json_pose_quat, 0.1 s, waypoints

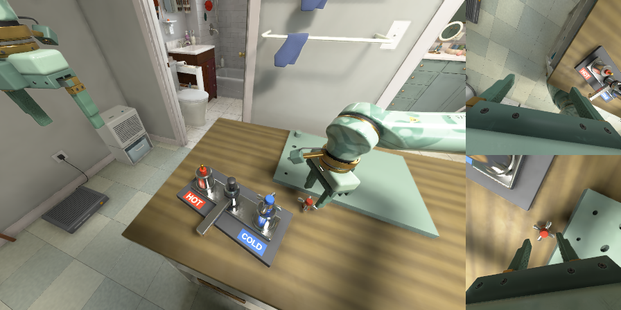R 433 -195 74, -1 0 -100, 98 22 -1, 50. L 436 368 273, 0 0 -100, 0 -100 0, 110. Base. Camera 181 6 441, 73 6 -69, 8 -100 0
{"right": {"position": [0.433, -0.195, 0.074], "rotation": [0.004, -0.626, -0.780, 0.002], "gripper": 0.050}, "left": {"position": [0.436, 0.368, 0.273], "rotation": [0.000, 1.000, 0.000, 0.000], "gripper": 0.110}, "base": [0.000, 0.000, 0.000]}

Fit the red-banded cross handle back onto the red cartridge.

{"right": {"position": [0.432, -0.197, 0.060], "rotation": [0.004, -0.613, -0.790, 0.002]}}
